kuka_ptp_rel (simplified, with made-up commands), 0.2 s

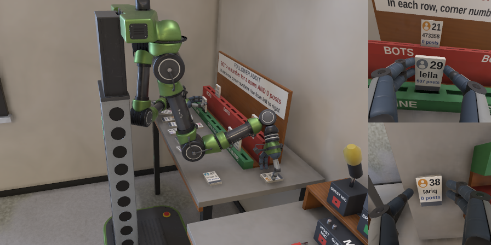R joints 9 10 107 139 105 66, 499 -361 40, 0 0 -100, 1 100 0, 65, tips 0 -42 145, 12 41 147, -12 41 147. L joints 55 -22 112 90 -95 0, 442 344 108, 100 0 0, 0 -100 -1, 53, tips 0 35 145, 12 -35 146, -12 -35 147. Torso joints 566. Base. Camera -199 -1367 824, 26 87 -43, 96 -29 1

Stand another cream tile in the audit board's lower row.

R: PTP_REL {A1 0.03, A2 -0.53, A3 -1.22, A4 0.28, A5 -1.34, A6 1.16}
R: GRIP(65.4)
L: PTP_REL {A1 -0.16, A2 0.30, A3 -1.54, A4 -0.32, A5 0.17, A6 -1.08}
L: GRIP(38.2)
